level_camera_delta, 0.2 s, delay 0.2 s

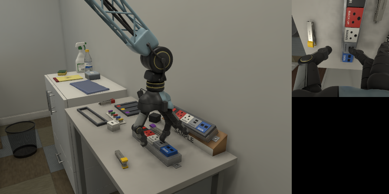R 24 388 711, -3 100 -2, 86 3 50, 52, tips 0 -39 176, 30 121 161, 0 37 178, -30 120 161. Camera 459, 0 32 95, 100 1 0

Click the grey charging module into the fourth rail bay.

R499522500500500500501t500500500i500505496m500500500r500504496
